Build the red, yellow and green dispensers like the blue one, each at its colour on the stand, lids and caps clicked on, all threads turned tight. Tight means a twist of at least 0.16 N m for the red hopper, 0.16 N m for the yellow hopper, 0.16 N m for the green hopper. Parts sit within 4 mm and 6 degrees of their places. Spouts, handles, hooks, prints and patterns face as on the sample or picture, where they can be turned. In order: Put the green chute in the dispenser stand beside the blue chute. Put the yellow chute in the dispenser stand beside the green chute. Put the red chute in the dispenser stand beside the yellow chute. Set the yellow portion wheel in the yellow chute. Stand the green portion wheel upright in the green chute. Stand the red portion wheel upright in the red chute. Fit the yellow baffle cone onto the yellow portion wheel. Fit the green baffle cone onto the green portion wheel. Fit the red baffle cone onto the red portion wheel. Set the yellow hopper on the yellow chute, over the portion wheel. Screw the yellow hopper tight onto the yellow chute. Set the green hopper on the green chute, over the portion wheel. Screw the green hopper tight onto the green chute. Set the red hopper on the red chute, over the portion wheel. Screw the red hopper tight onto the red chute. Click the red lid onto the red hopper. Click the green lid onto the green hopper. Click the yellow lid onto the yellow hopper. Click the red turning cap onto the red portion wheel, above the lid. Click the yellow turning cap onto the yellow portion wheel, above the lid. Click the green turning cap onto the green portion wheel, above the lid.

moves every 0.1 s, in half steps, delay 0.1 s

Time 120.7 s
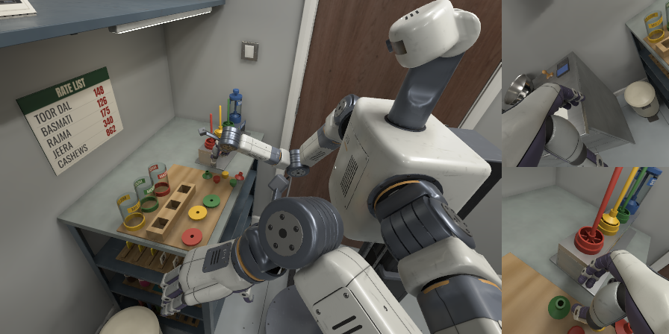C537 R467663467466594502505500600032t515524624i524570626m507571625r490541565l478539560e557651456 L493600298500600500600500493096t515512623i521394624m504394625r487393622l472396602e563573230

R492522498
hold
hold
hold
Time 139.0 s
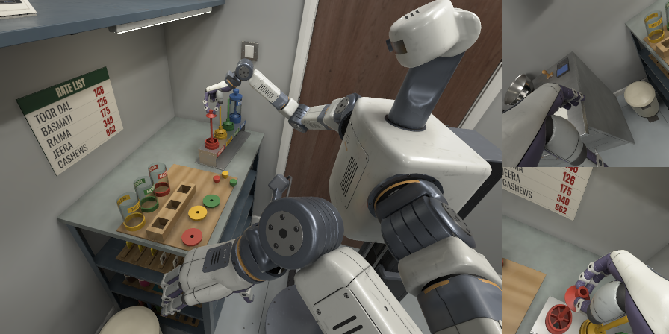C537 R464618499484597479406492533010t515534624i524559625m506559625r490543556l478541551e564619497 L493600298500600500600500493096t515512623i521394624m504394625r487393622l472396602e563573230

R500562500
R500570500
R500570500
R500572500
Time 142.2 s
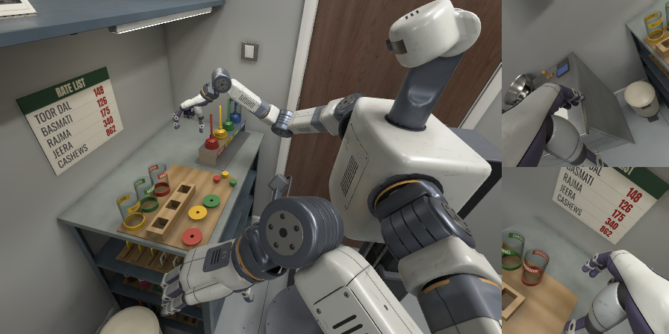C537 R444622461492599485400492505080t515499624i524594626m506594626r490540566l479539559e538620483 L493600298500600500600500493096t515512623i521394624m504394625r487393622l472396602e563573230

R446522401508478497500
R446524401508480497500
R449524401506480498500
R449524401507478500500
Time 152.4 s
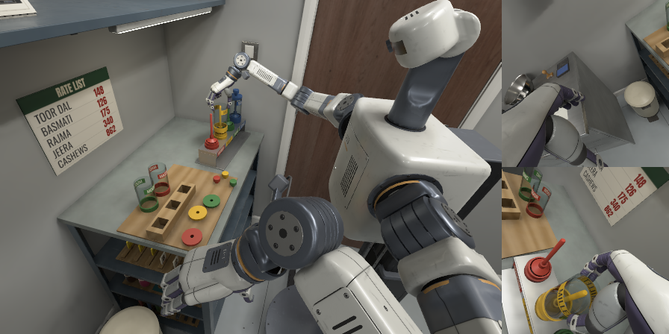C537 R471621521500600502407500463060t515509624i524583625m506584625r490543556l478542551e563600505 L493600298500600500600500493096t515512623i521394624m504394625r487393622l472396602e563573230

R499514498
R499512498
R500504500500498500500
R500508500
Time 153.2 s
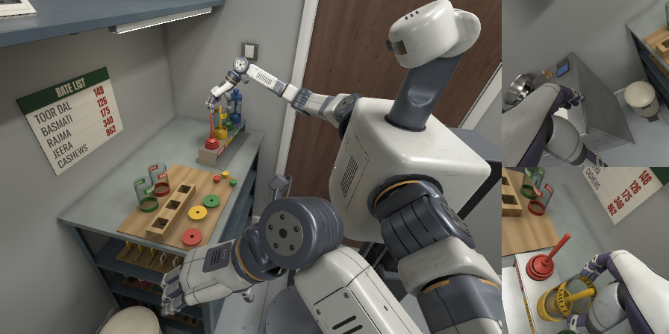C537 R470627521500600502407500463060t515508624i524583625m506584625r490543556l478542551e564602505 L493600298500600500600500493096t515512623i521394624m504394625r487393622l472396602e563573230

hold
hold
hold
R498502501500540500500
R498502501500572500500t500514499i500494500m500493498
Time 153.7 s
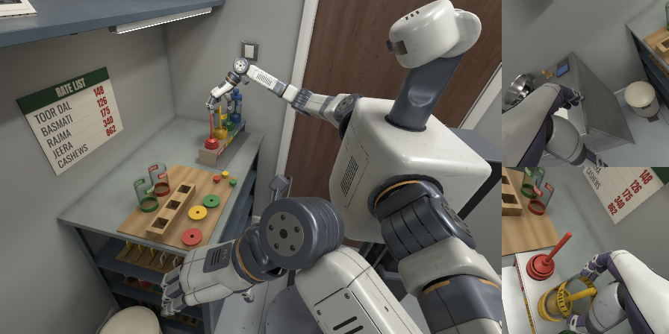C537 R470627521500600502406500465060t515508624i524583625m506583625r490543556l478542551e566602505 L493600298500600500600500493096t515512623i521394624m504394625r487393622l472396602e563573230

R502502499500556500500t500505500i500498500m500497500
Rt500499500i500501500m500501500
R499500503497504499500t500497500i500503500m500503500
R499500503497498499500t501495500i500505500m500505500
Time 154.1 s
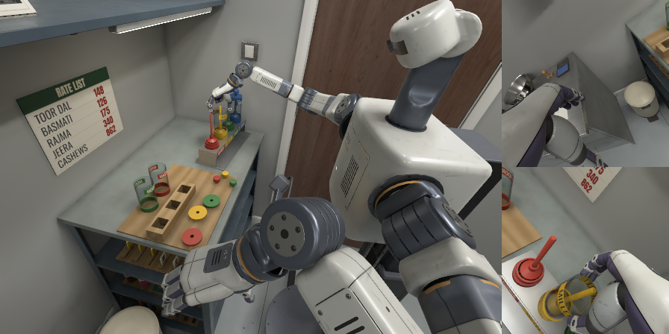C537 R471627521500600501400500496063t514507624i524584625m506585625r490543556l478542551e571601507 L493600298500600500600500493096t515512623i521394624m504394625r487393622l472396602e563573230

R499500503498480501500t501494500i499508500m500508500r500498504l501498503
R500498500498458501500t500496500i500506500m500505500l501497504
R500500500500434500500t500499500i500503500r500498507l500498504
R500502500500418500500r500500504l501498503
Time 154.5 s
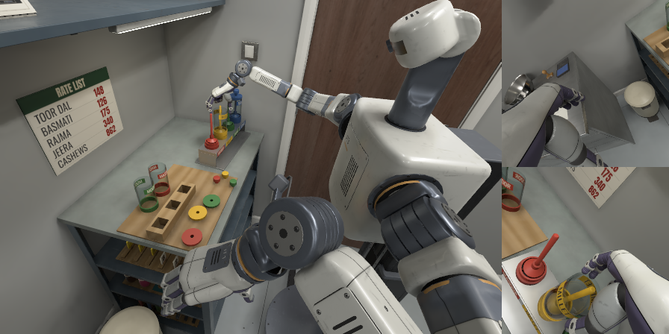C537 R471627521500600500403500476075t515501624i524592625m506592625r490541559l478540554e565602505 L493600298500600500600500493096t515512623i521394624m504394625r487393622l472396602e563573230

R498502501500410500500r500500503l501498503
R498500501500408500500t500506500i500495500m500495500r500499504l501499504
R499498498500424500500
R501498497500442500500i500495500m500495500
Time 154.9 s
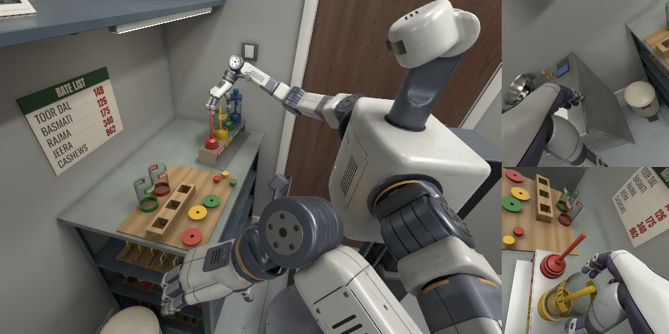C537 R470627521500600500436500423070t515504624i524589625m506589625r490540564l479538558e547597500 L493600298500600500600500493096t515512623i521394624m504394625r487393622l472396602e563573230

R502500499502468499500t500505500i500495500m500495500l500501501
R501500502502488499500t499500500i500495500m500495500
R501500502i500495500m500495500
R501500502500504500500t500505500i500498500m500499500
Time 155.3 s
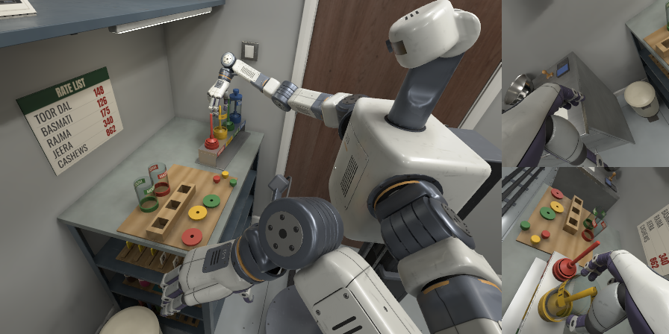C537 R471627521500600500453500412063t515506624i524584625m506584625r490540566l479539559e541594497 L493600298500600500600500493096t515512623i521394624m504394625r487393622l472396602e563573230

R500502500500524500500t500514499i499497500m500497499r500501498l500500498
R499502503502550499500t501521499i499494500m500495499r500500497l501500497
R502502503502580499500i499492500m500492499
R501500502500600500500t502519499i499490500m500490499r500500497l501501497
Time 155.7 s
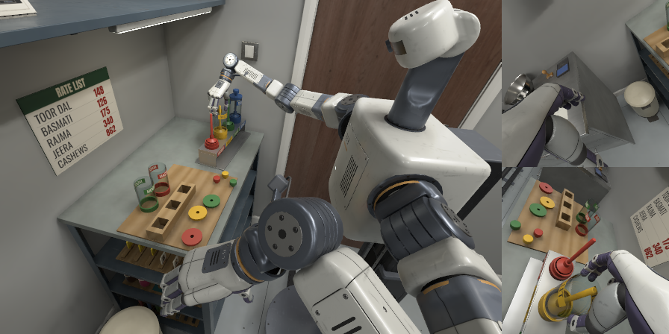C537 R470627521501600500433501426060t515509624i524585625m506585625r490540564l479539557e552600501 L493600298500600500600500493096t515512623i521394624m504394625r487393622l472396602e563573230

R502500499499608503500i499489499r500500497
R499502498501606502500l500500498
R499502498501602502500t501518498r500500497l500500498
R499500498500602500500e535494508
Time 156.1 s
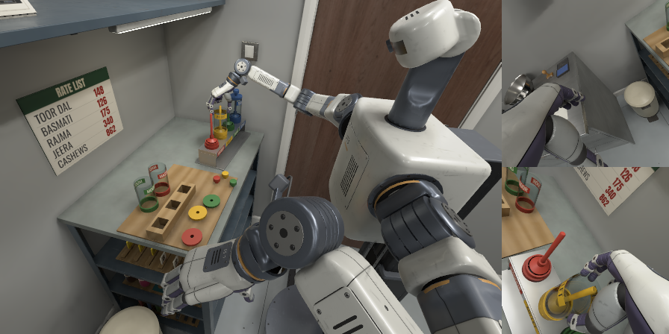C537 R471627521501600500400501492060t515509625i524584625m506584625r490540561l479540555e571601507 L493600298500600500600500493096t515512623i521394624m504394625r487393622l472396602e563573230

R500500500500604500500r500501497l500501498
R498502501500608500500
R498502501500610500500
R498500501500612500500t502519498r500501498l500501498
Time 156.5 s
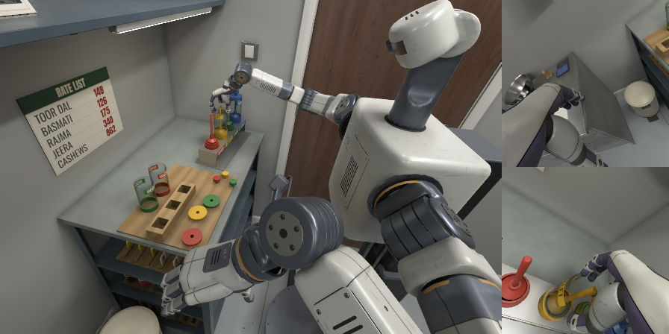C537 R471627521501600500422500563060t515509625i524584625m506584625r490541558l478541553e568604505 L493600298500600500600500493096t515512623i521394624m504394625r487393622l472396602e563573230

R498500501500598500500
R499500498500578500500
R500500500502550499500r500502499
hold
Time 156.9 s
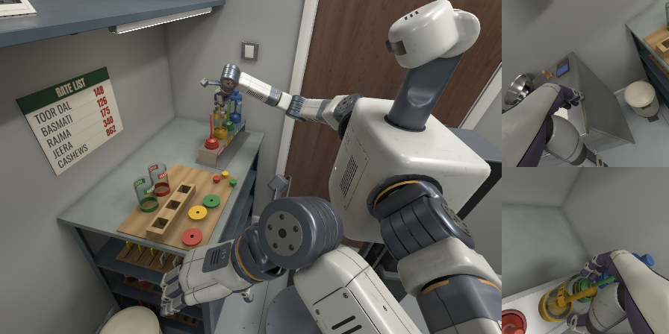C537 R470627521500600500474500597060t515509625i524584625m506584625r490542556l478542551e555609499 L493600298500600500600500493096t515512623i521394624m504394625r487393622l472396602e563573230

hold
hold
R500498500t502517499i499492500m500492499
R500498500500498500500t501508500i500496500m500496500
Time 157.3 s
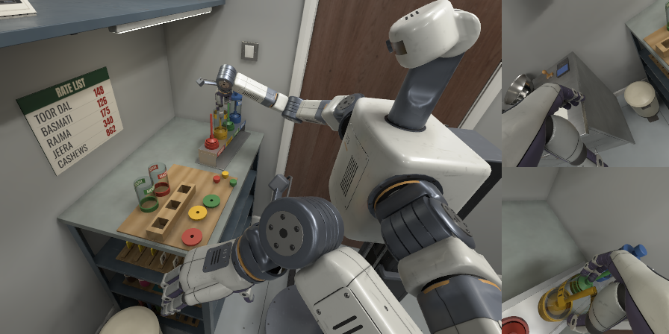C537 R471627521500600500479500598060t515509625i524584625m506584626r490543556l478542551e554609499 L493600298500600500600500493096t515512623i521394624m504394625r487393622l472396602e563573230

R500500500500500500500t500499500i500501500m500501500
R500500500500498500500t500497500i500502500m500503500
R500500500500478500500t500496500i500505500m500505500
R500500500500450500500t500494500i500507500m500507500r500499502l500499501
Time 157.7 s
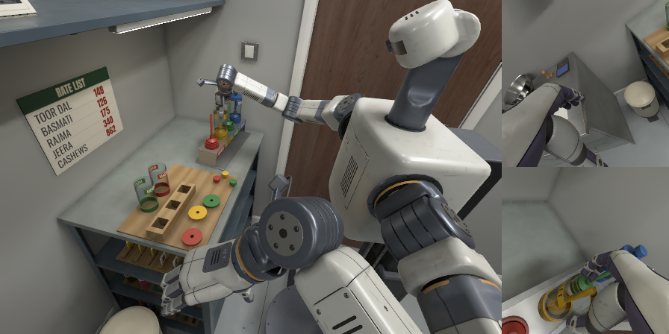C537 R470627521500600500473500596066t516506625i524586625m506587626r490543556l478542551e555608500 L493600298500600500600500493096t515512623i521394624m504394625r487393622l472396602e563573230

R503502501500422500500t500496500m500505500r500498506l501498505
R503500501498400501500i500503500r500498504l500499504
R502498499498390501500r500497505l501498504
R500498500498390501500r500498504l500499504
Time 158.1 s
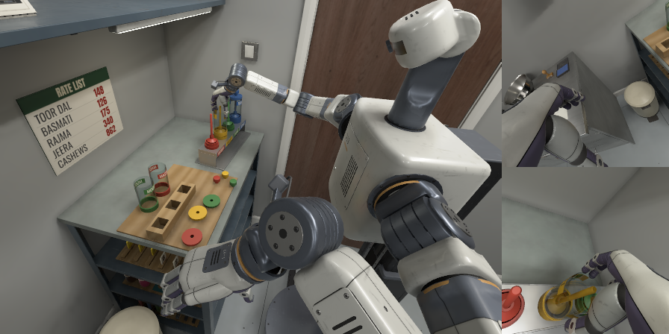C537 R471627521501600500420501560075t515502625i524592625m506592626r490541561l478540555e569603506 L493600298500600500600500493096t515512623i521394624m504394625r487393622l472396602e563573230

R498500501498392501500l501499504e528472512
R498500501498398501500l500501503
R498500501498398501500r500500502l500500502
R500500500498400501500r500501501l500500501e445506487
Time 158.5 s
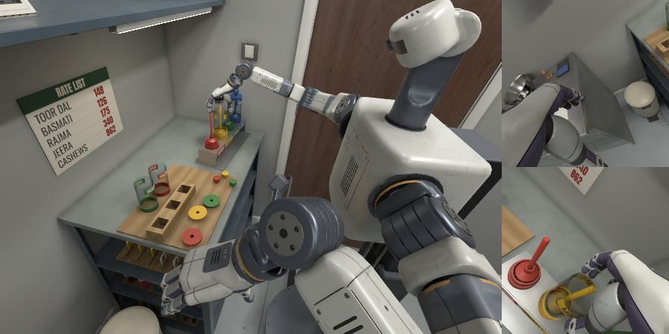C537 R471627521501600500401501489075t515502625i524592625m506592626r490539564l478539559e570601506 L493600298500600500600500493096t515512623i521394624m504394625r487393622l472396602e563573230

R498500501498396501500r500501501
R498500501500392500500i500499500m500499500r500501501
R498500497500402500500t500504500i500495500m500495500
R498500497500420500500
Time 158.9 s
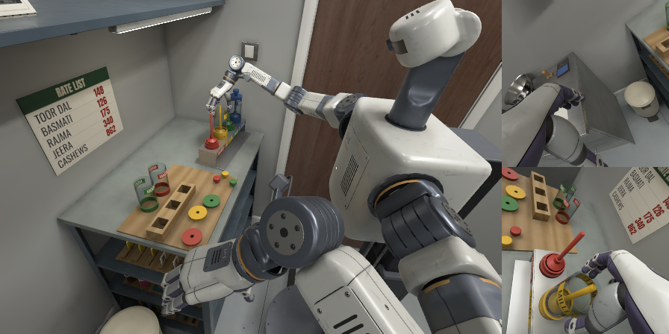C537 R471627521500600500434500425073t515502625i524591625m506590626r490540566l478539560e550598501 L493600298500600500600500493096t515512623i521394624m504394625r487393622l472396602e563573230

R501498497500448500500t500504500i500495500m500495500
Rt499504500i500495500m500495500
Rt499504500i500495500m500495500
Rt500504500i500495500m500495500
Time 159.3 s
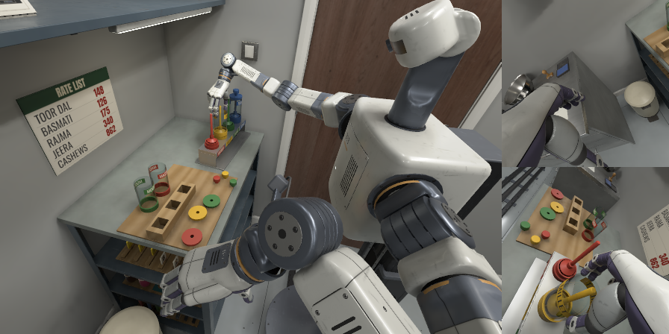C537 R471627521500600500453500412063t515506625i524585625m506584626r490540566l478539560e542594498 L493600298500600500600500493096t515512623i521394624m504394625r487393622l472396602e563573230

R499502503502514499500t500502500i499499500m500498499
R499502503502538499500t501509500i499496500m500496499r500500498l501501498
R502502503500568500500t501517499i499493499m500493498r500500497
R502502503501594502500t501518499i499492500m500492499l501500497
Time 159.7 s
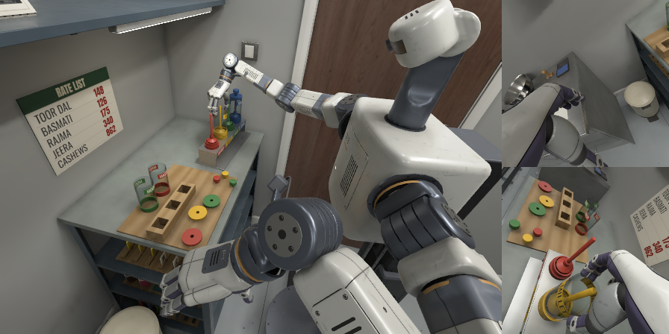C537 R470627521501600500432501427061t515508624i524584625m506584625r490540564l479540558e550598501 L493600298500600500600500493096t515512623i521394624m504394625r487393622l472396602e563573230

R503502501501606502500t501518499i499490500m500490499r500500497l500500497e618514538
R502500499501606502500r500500497
R499502498498602501500i499489499l500500498
R499502498498600501500r500500497l501501498e547488512
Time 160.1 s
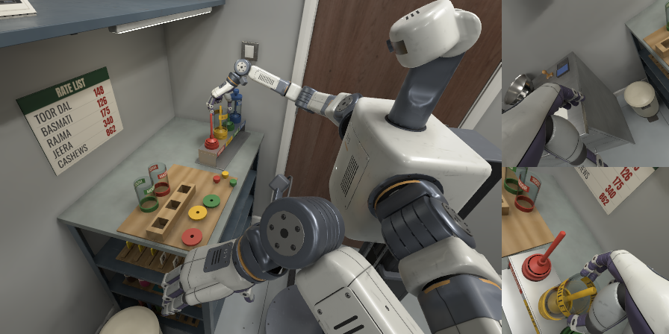C537 R471627521501600500400501492060t515508625i524584626m506583625r491540561l479540555e571598507 L493600298500600500600500493096t515512623i521394624m504394625r487393622l472396602e563573230

R500502500500602500500
R500502500500606500500t502518498r499500497l500501498
R500502500500610500500
R497502499500612500500r499501498l500500498
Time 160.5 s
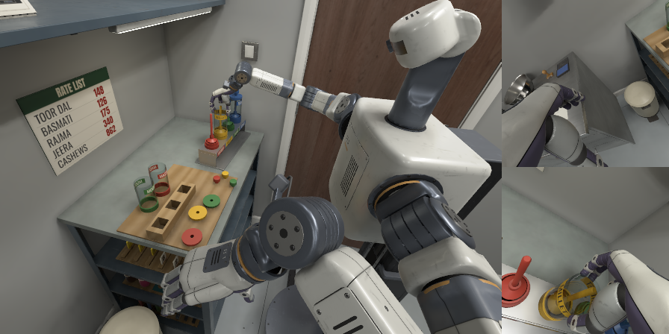C537 R471627521500600500422500563060t515508624i524583625m506583625r490540558l479541553e570600507 L493600298500600500600500493096t515512623i521394624m504394625r487393622l472396602e563573230

R497502499502606499500
R499500498502586499500l500501499
R499500498500564500500
R500500500499534498500i499491499r500502499l500501499
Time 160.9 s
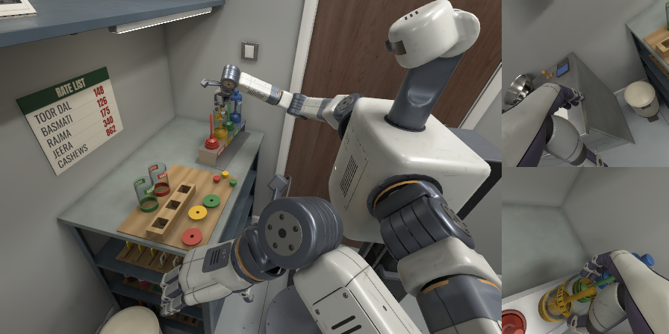C537 R470627521499600500474500597060t515508624i524583625m506583625r490541557l478541552e556607501 L493600298500600500600500493096t515512623i521394624m504394625r487393622l472396602e563573230

hold
hold
Rt502517499i499492500m500492499
R499498498500498500500t501508500i500496500m500496499
Rt500499500i500501500m500501500
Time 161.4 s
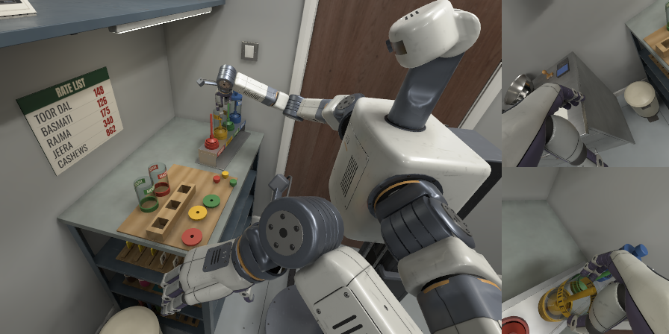C537 R471628521500600500479500598060t515508624i524583625m506583626r490543556l478542551e555607500 L493600298500600500600500493096t515512623i521394624m504394625r487393622l472396602e563573230

R500500500500498500500t500497500i500502500m500503500
R503500501500478500500t500496500i500504500m500504500
R502500499500450500500t500494500i500508500m500508500r500499502l500500502
R500500500500422500500t500496500i500506500r500500504l500499503
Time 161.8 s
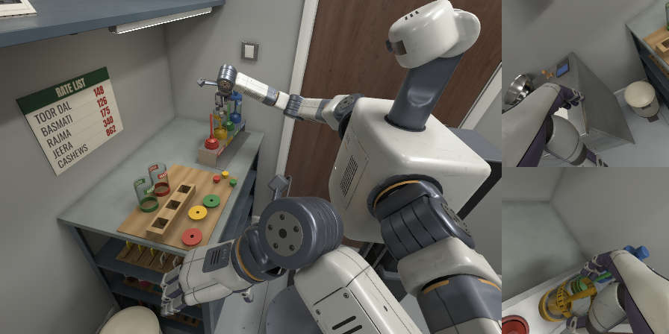C537 R471627521500600500468500595067t515504624i524586625m506586625r490543556l478542551e559606502 L493600298500600500600500493096t515512623i521394624m504394625r487393622l472396602e563573230

R501500502500402500500t500499500m500504500r500499504l501498506
R501500502498390501500r500498506l500499503
R500498500498388501500
R500498500498394501500r500499505l500500502e528468512
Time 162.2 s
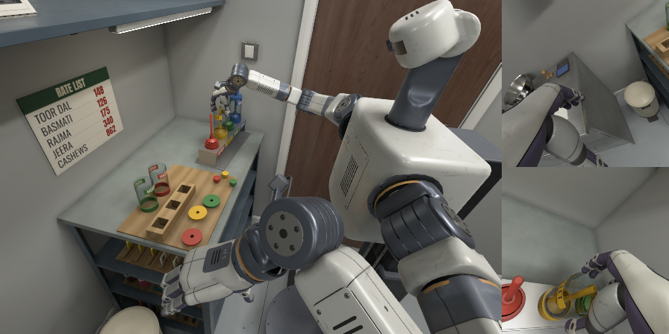C537 R471628521501600500414501551075t515502624i524591625m506592626r490541562l478540556e573599507 L493600298500600500600500493096t515512623i521394624m504394625r487393622l472396602e563573230

R498500501498400501500r500500502
R498500501498402501500r500500502
R498502501498402501500l500500502e445514487
R498500501498398501500
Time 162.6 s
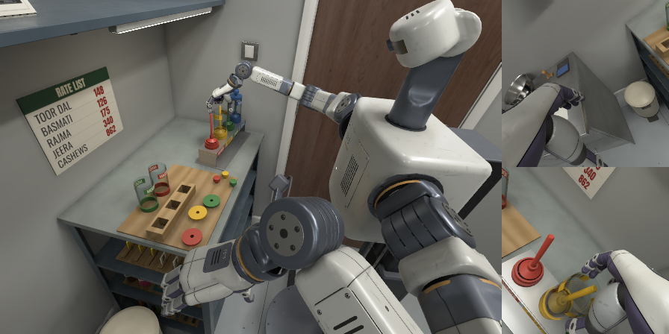C537 R471628521501600500402501481074t515502624i524591625m506592626r490540565l478540558e568599507 L493600298500600500600500493096t515512623i521394624m504394625r487393622l472396602e563573230

R498500501500392500500
R498500497500398500500t500505500i500495500m500495500l501499501
R498500497500418500500
R501498497500444500500t500505500i500495500m500495500
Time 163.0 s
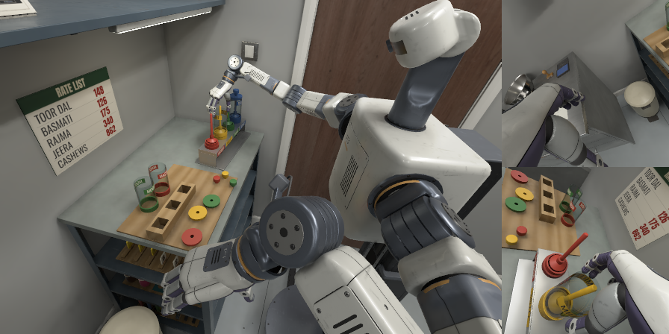C537 R470628521500600500438500421070t515504624i524589625m506589626r490540566l478539559e546596500 L493600298500600500600500493096t515512623i521394624m504394625r487393622l472396602e563573230

Rt500505500i500495500m500495500
Rt500499500i500495500m500495500
R501502502502500499500t500499500i500495500m500495500
R499502503502512499500t500505500i499499500m500499499
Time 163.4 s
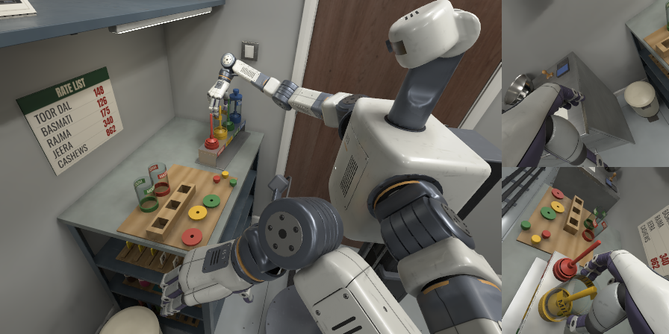C537 R471627521500600500453500412063t515506624i524584625m506584626r490540566l479539560e542593498 L493600298500600500600500493096t515512623i521394624m504394625r487393622l472396602e563573230

R498502501500536500500t501514500i499497500m500497499r500501498l500500498
R502502503500566500500t501521499i499494500m500494499r500500497
R505502504500592500500i499492500m500492499l501500497
R504500502500604500500t501518498i499490499m500491498r500500497l501501497e621506538
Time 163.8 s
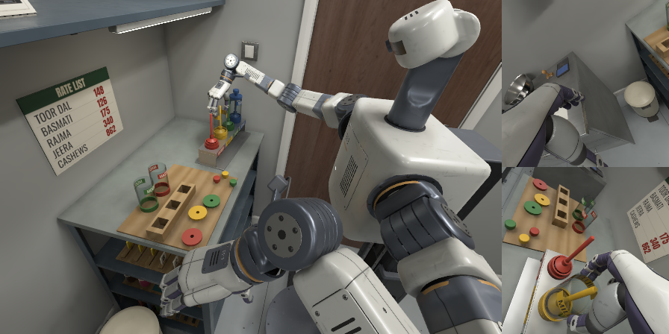C537 R471628521501600500427501432060t515509625i524585625m506585625r490540564l479539558e557599503 L493600298500600500600500493096t515512623i521394624m504394625r487393622l472396602e563573230

R499500498501604502500r500500497
R499502498501602502500r500500497l501500498
R499500498501600502500m500491499r500500497l500500498e551480514
R499500498500598500500
